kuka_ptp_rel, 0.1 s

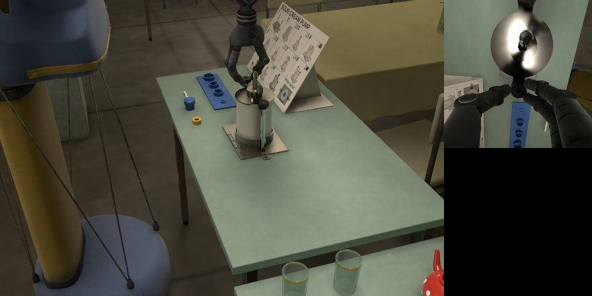R joints 106 28 -119 124 -65 0 -7, 596 -83 190, 0 0 -100, -99 -16 0, 24, tips 0 -25 176, 15 21 178, -15 21 178. Torso joints 785. Base. Camera 336 -1520 876, 10 83 -55, 99 -14 -3

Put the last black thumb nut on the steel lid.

PTP_REL {A1 0.26, A2 -0.07, A3 -0.19, A4 0.13, A5 0.06, A6 -0.10, A7 -4.71}
GRIP(28.9)
